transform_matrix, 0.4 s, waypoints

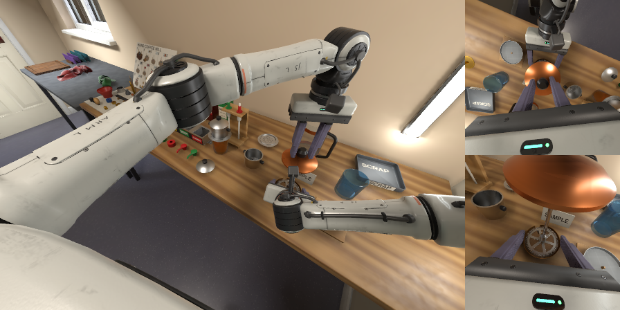R 548 -23 22, 77 -2 -64, -2 -100 1, 94. L 548 -24 194, 0 0 -100, -26 97 0, 39. Base. Camera 145 30 530, 66 27 -70, 37 -93 0
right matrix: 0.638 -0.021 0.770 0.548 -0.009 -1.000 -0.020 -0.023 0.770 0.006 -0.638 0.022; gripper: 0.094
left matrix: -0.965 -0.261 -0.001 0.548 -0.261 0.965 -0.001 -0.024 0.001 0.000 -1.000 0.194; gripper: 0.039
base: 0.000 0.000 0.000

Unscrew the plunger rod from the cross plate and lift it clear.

right matrix: 0.643 -0.021 0.765 0.547 -0.011 -1.000 -0.018 -0.024 0.765 0.003 -0.643 0.019; gripper: 0.084
left matrix: -0.999 0.047 -0.001 0.548 0.047 0.999 -0.001 -0.024 0.001 -0.001 -1.000 0.194; gripper: 0.015
